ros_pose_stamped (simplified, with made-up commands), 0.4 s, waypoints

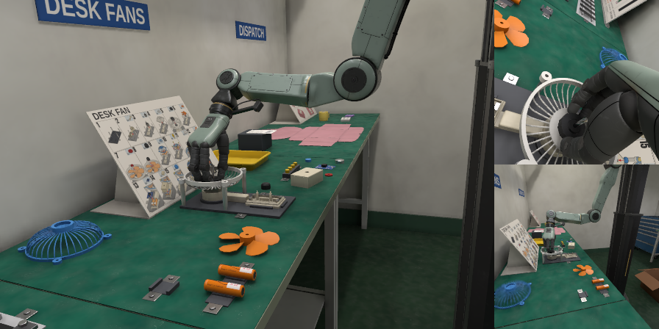R 554 96 873, -1 0 -100, 28 96 0, 35, tips 19 29 148, 31 82 150, 8 82 150, -13 50 68. Base. Camera 88 969 1156, 38 -89 -25, -93 -37 -6
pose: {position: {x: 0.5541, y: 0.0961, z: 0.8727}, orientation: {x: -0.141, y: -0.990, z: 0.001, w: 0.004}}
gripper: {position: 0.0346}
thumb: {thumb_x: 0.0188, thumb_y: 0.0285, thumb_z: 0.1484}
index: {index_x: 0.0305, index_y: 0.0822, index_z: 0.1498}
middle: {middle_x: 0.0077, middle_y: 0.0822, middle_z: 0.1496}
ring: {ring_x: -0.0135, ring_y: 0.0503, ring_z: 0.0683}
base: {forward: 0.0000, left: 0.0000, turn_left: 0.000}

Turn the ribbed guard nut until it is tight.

pose: {position: {x: 0.5544, y: 0.0960, z: 0.8729}, orientation: {x: -0.421, y: -0.907, z: -0.001, w: 0.000}}
gripper: {position: 0.0202}
thumb: {thumb_x: 0.0203, thumb_y: 0.0404, thumb_z: 0.1457}
index: {index_x: 0.0301, index_y: 0.0768, index_z: 0.1486}
middle: {middle_x: 0.0080, middle_y: 0.0781, middle_z: 0.1483}
ring: {ring_x: -0.0135, ring_y: 0.0506, ring_z: 0.0676}
